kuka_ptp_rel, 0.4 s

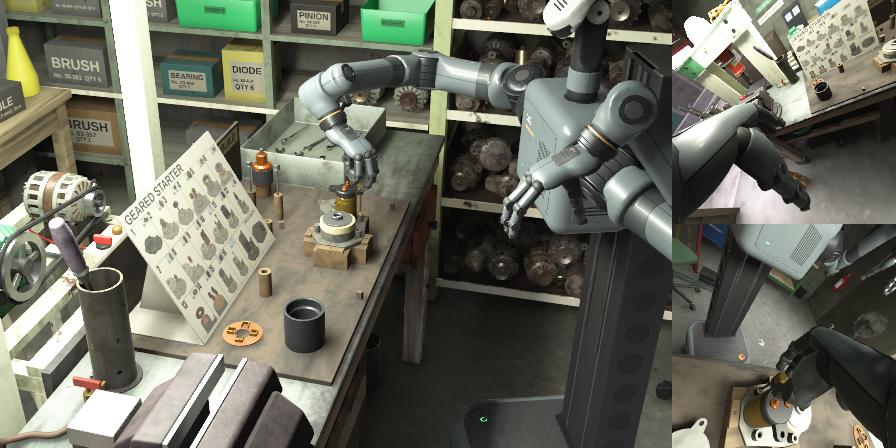R joints 63 65 -48 102 127 -94 -78, 482 -153 966, -2 4 -100, -67 74 4, 18, tips 17 29 123, 25 64 124, 6 64 125, -13 40 66. L joints -40 65 100 139 114 -107 23, 248 422 1176, 0 1 -100, -100 0 0, 96, tips 17 13 122, 29 -106 123, 6 -107 125, -18 -107 121. Torso joints 590. Base. Camera 677 1584 1848, -7 -87 -49, -100 8 -1

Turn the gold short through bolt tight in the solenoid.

R: PTP_REL {A1 0.05, A2 -0.10, A3 -0.03, A4 -0.03, A5 -0.06, A6 -0.10, A7 0.09}
R: GRIP(13.5)
R: SET_thumb({thumb_x 0.4, thumb_y 3.6, thumb_z 0.0})
R: SET_index({index_x 0.1, index_y -4.1, index_z 0.0})
R: SET_middle({middle_x 0.0, middle_y -4.9, middle_z 0.0})
